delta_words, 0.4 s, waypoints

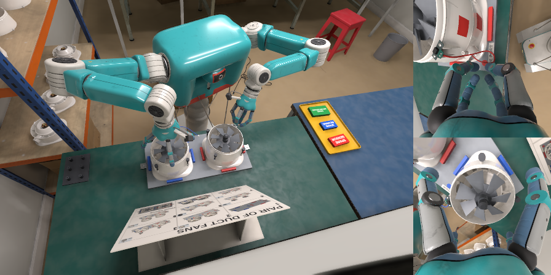R -94 617 366, 0 100 1, -97 0 -24, 126, tips 0 -85 115, 85 0 115, 0 85 115, -86 0 115. L 183 695 527, -23 88 -42, -82 6 56, 19, tips 0 16 123, 16 0 123, 0 -16 123, -16 0 123. Base. Camera 764, 5 84 54, 100 -6 0

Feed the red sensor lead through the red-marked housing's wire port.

R right 0t500500500i499500500m500501501r500500500 L right 2 up 19 away 12 ccw 1 tipright 1 close 1t500499500i499500500m500500500r499500500 B500500500
